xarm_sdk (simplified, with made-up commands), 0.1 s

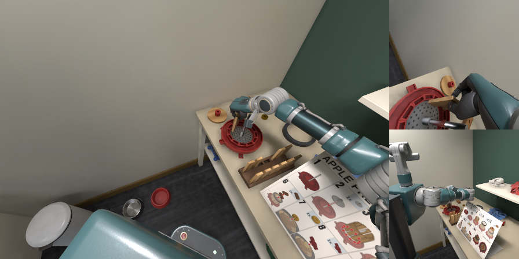R 628 24 169, 25 -8 -96, 34 94 2, 0, tips 15 35 124, 16 55 126, 7 45 63, -10 42 56, -22 41 52. Base. Camera 123 26 693, 55 23 -80, 39 -92 0
arm.set_servo_cartesian([628.2, 23.7, 169.3, 179.1, 15.3, 159.9])
arm.set_gripper_position(0)
arm.move_thumb(14.9, 35.5, 123.9)
arm.move_index(16.1, 55.0, 125.6)
arm.move_middle(6.8, 44.9, 63.0)
arm.move_ring(-10.3, 41.8, 56.4)
arm.move_little(-21.8, 41.1, 51.6)
base.move(0.0, 0.0, 0.0)

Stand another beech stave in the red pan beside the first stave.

arm.set_servo_cartesian([656.2, 48.0, 166.1, 178.3, 15.2, 164.0])
arm.set_gripper_position(3)
arm.move_thumb(16.7, 49.5, 118.9)
arm.move_index(19.0, 39.9, 119.7)
arm.move_middle(6.7, 44.3, 63.5)
arm.move_ring(-10.3, 42.8, 55.9)
arm.move_little(-21.7, 41.9, 50.7)
